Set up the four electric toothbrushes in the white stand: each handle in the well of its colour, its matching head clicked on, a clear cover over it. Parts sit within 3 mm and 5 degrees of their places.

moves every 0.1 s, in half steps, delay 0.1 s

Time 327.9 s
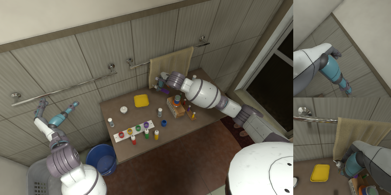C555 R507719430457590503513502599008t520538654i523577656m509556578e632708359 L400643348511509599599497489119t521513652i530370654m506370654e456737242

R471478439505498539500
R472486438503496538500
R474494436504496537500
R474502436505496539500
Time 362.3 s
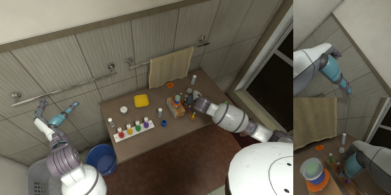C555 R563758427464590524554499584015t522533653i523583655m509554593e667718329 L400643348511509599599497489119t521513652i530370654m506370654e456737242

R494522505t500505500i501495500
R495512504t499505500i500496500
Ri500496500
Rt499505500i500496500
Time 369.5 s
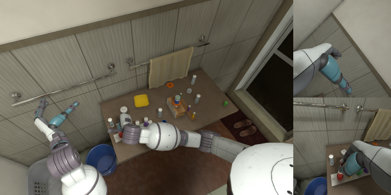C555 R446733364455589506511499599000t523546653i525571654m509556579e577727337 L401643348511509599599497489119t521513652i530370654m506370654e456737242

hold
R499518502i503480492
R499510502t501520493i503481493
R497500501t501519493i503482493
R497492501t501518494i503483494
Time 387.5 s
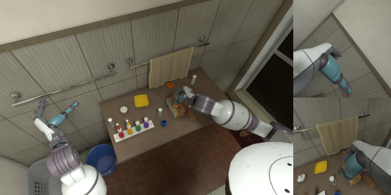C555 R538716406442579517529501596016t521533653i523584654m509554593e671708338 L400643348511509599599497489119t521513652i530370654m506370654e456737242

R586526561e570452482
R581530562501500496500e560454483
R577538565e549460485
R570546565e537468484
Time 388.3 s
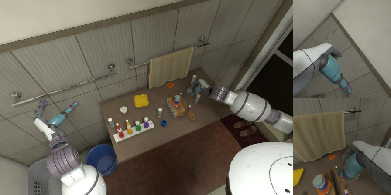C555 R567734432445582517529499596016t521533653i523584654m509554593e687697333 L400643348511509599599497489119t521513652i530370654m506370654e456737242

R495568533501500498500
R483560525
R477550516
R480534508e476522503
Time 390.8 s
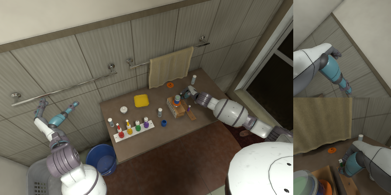C555 R556762442446582518529498596000t521543653i524573655m509554593e668714333 L400643348511509599599497489119t521513652i530370654m506370654e456737242

Rt501504499i501496499m500500499
Rt501508497i501492497m500499496
Rt501505499i501496499
Rt500505499i500496499m500500496
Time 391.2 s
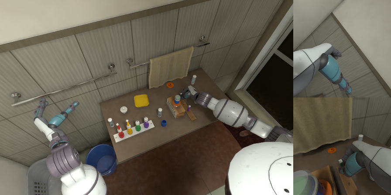C555 R556762442446582518529498596000t521544652i524571654m509554590e668714333 L400643348511509599599497489119t521513652i530370654m506370654e456737242

Rm500500496
Ri501495499m500500496
R500494500t501506498i501494498m500500496
R500488500m500500496e504490508
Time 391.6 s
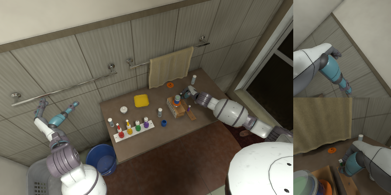C555 R556762442446582518529498596000t521544653i524572655m509554585e669714333 L400643348511509599599497489119t521513652i530370654m506370654e456737242

R500472500i501493498m500500496
R500456500t501507498m500500496
R496436499498500499500m500501497
R488416499e506474523
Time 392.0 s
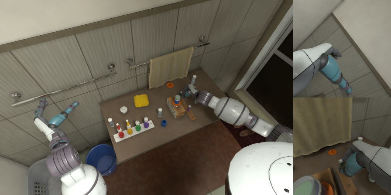C555 R556755442446582518529498596000t521544652i524571655m509554581e670711335 L400643348511509599599497489119t521513652i530370654m506370654e456737242

R477404499t501508498i501492497m500502498e499474530
R463402497e485480536
R447406493t502509498e466492540
R432410490t502510497i501491497e450498541
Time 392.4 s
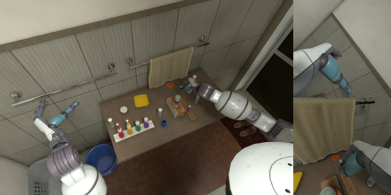C555 R550735441446582518529499596000t521544653i524571654m509556578e667707342 L400643348511509599599497489119t521513652i530370654m506370654e456737242

R420422482t502511497e439504540
R412432476i501490497e429510541
R408446468t502511497i502489497e422516536
R404454463i502488496e415516532
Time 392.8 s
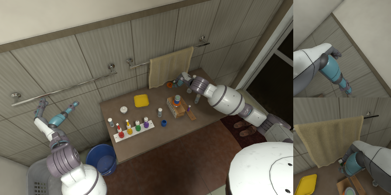C555 R533719437446582517529499596000t521545653i524571655m509556578e653709350 L400644348511509599599497489119t521513652i530370654m506370654e456738242

R402462455499500502500e414516526
R402472448e414518519
R405484440e414522512
R409488435e416520506
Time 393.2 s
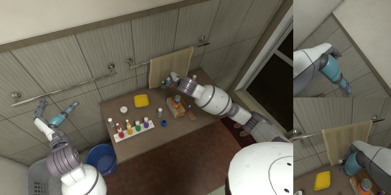C555 R513712427445582517529499596000t521545653i524570654m509556578e635712354 L400643348511509599599497489119t521513652i530370654m506370654e456737242

R413498429498500499500e421522499
R417502424e424522494
R422508420e430526489
R428514414497500501500t503512496e435528482
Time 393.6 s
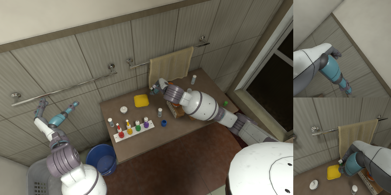C555 R495711411446582517529500596000t521545653i524570654m509556578e619717353 L400643348511509599599497489119t521513652i530370654m506370654e456737242

R434520412e441528477
R439524408e446528473
R448528409e454530468
R458532413e464530468
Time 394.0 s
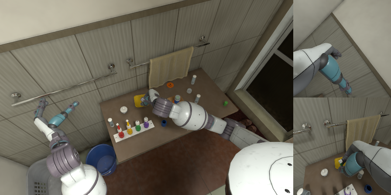C555 R482716392445582516529501596000t521545653i524571655m509556578e607723347 L400643348511509599599497489119t521513652i530370654m506370654e456737242

R469532428e475526469
R480532445e485522473
R488528465e495516479
R495526482e503510488
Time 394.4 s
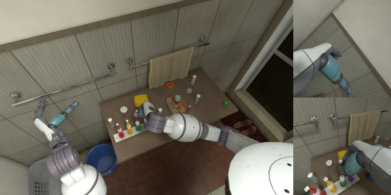C555 R476722378445582516529501596000t521545653i524571655m509556578e603728342 L400643348511509599599497489119t521513652i530370654m506370654e456737242

R499516494
hold
R500502500499500502500
hold
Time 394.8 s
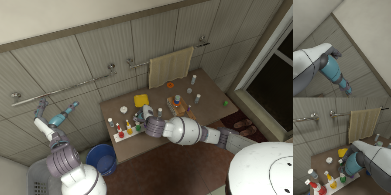C555 R475725377445582516529501596000t521545653i524571655m509556578e604729341 L400643348511509599599497489119t521513652i530370654m506370654e456737242

R500500500
hold
R497502501
R497506501497500501500
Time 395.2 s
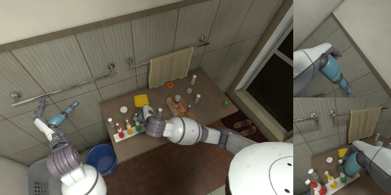C555 R475725377445582515529502596000t521545653i524571655m509556578e604729341 L400643348511509599599497489119t521513652i530370654m506370654e456737242

R498510499
R500512500500500500500
R500514500
R500512500
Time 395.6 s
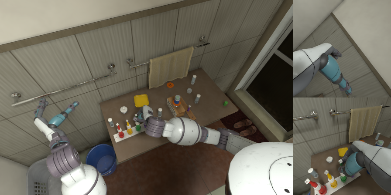C555 R475727377445582515529502596000t521545653i524571655m509556578e604729340 L400643348511509599599497489119t521513652i530370654m506370654e456737242

R500510500
R500506500
hold
hold
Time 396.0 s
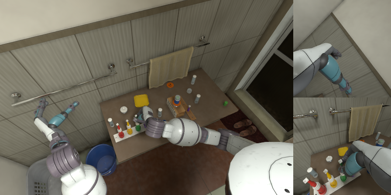C555 R475729377445582515529502596000t521545653i524571655m509556578e605730339 L400643348511509599599497489119t521513652i530370654m506370654e456737242

R500504500t504514496i502487496
R500510500t505520493i503481492
R500516500t505522492i504479491
R500522500t504523492i504478491
R500526500e510502500
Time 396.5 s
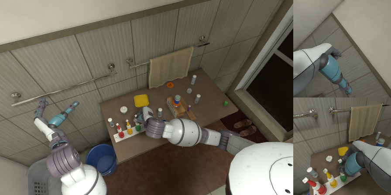C555 R475730377444582515529502596000t522545653i525570654m509556578e605731338 L400643348511509599599497489119t521513652i530370654m506370654e456737242

R500526500i503478491
R502530501
R500532500t502523491
R499528502
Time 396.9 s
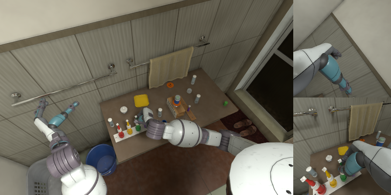C555 R475733377444581515529502596000t523545653i525570654m509556578e607731338 L401643348511509599599497489119t521513652i530370654m506370654e456737242

R499528502
hold
hold
hold
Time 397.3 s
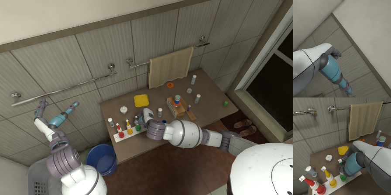C555 R475733377443581516529502596000t523545653i525570654m509556578e607731338 L401643348511509599599497489119t521513652i530370654m506370654e456738241

R497518501t501522492i504479492
R497510501t501520493i503481493
R497500501t500519494i502482493
R499492502
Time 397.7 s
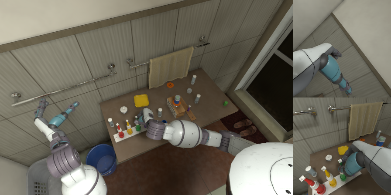C555 R475733377444582515529502596000t522545653i525570654m509556578e606731338 L400643348511509599599497489119t521513652i530370654m506370654e456738242

R499492502t502518494i503483493
R499496502
R500504500
R501508498t503517494i502483494e505496503
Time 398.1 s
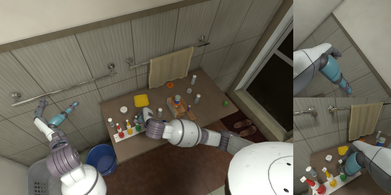C555 R475733377445582515529502596000t521545653i525570654m509556578e606731338 L400643348511509599599497489119t521513652i530370654m506370654e456737242

R500506500e505496503
R500504500i502484494
Rt504516495i503483494
hold
Rt503512496i502487495
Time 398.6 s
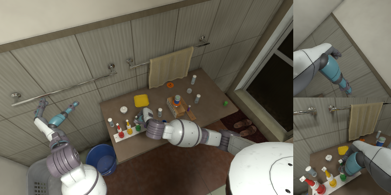C555 R475733377445582515529502596000t521545653i524571655m509556578e606730338 L400643348511509599599497489119t521513652i530370654m506370654e456737242

R500502500t500504499i500496499
Rt499500500i500501500
Ri500501500
R500500500t500499500i500501500
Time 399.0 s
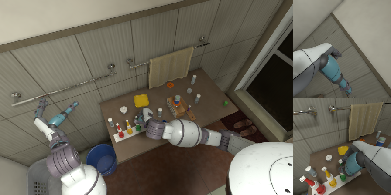C555 R475733377445582515529502596000t520544653i524573655m509556578e606730338 L400643348511509599599497489119t521513652i530370654m506370654e456737242

R503496499i500501500
R508488498t500497500i499503500
R519474496t501493499i499507499m500498503
R529464496t501490500i499509500m500500505
R543466500i499508500m500500508e534492511
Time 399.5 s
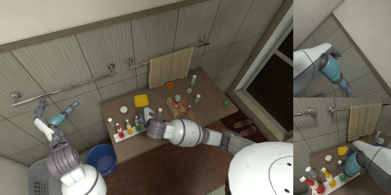C555 R478729376445582515529502596006t521540653i524577654m509555580e608730339 L400643348511509599599497489119t521513652i530370654m506370654e456737242

R559472506m500498507e551492511
R578480514502502501500m500500504e573492506
R592486522502504504500m500498505e590490499
R601496526502504504500m499500506e607486493
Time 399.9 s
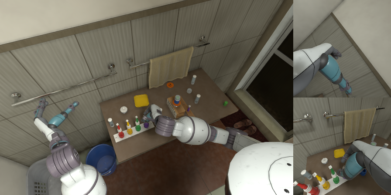C555 R492724378444581516530502595015t521533653i523583655m509554587e623728340 L400643348511509599599497489119t521513652i530370654m506370654e456737242

R606502529501504503500m500499504e613480487
R606510529502504501500m500501502e616476482
R605512531503504502500m500501501e617470481
R604518532503504502500e618466476
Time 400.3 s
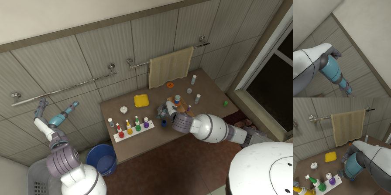C555 R514724385443580519533501594015t521533653i523584655m509554592e647723337 L400643348511509599599497489119t521513652i530370654m506370654e456737242

R604520532501504503500e616460472
R601524533501504503500e612452470
R601528533503504502500e609444468
R601532533503506502500e606440466
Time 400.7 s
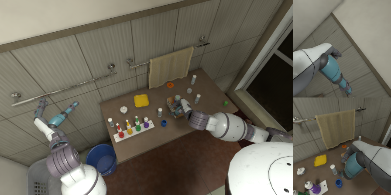C555 R535729392442578521535501594016t521533653i523584655m509554593e671713331 L400643348511509599599497489119t521513652i530370654m506370654e456737242

R601532533502506504500e599436466
R598536533502504504500e590434467
R596540534503504502500e582432469
R594544533503504502500e569436470
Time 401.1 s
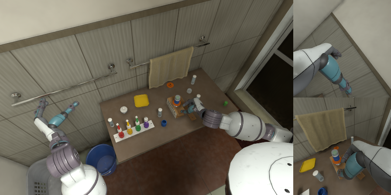C555 R556737399440577525538500592016t521533653i523584655m509554593e691699324 L400643348511509599599497489119t521513652i530370654m506370654e456737242

R588544534503504502500e557442473
R576546530502504501500e542456478
R560542526502504501500e527470485
R539538522
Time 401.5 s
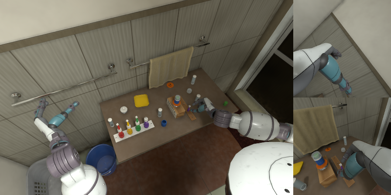C555 R574746406440575528541499591016t521533653i523584655m509554593e700689319 L400643348511509599599497489119t521513652i530370654m506370654e456737242

R520534516500502500500
R504522512
R495516507
hold
